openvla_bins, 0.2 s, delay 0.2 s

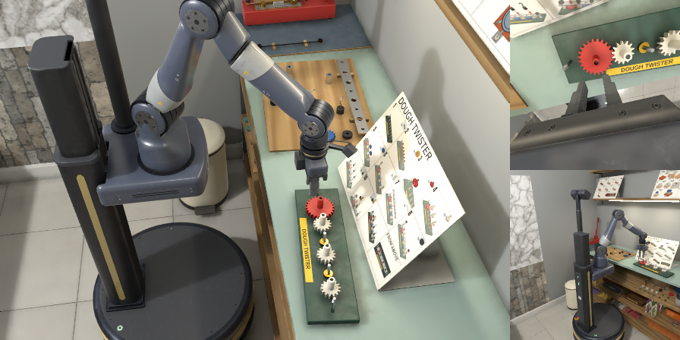R 146 40 1427, 3 70 71, 12 70 -70, 29. Base. Camera 1162, -2 -70 -71

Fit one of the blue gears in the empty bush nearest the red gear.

123 102 155 129 129 129 67 128 128 128
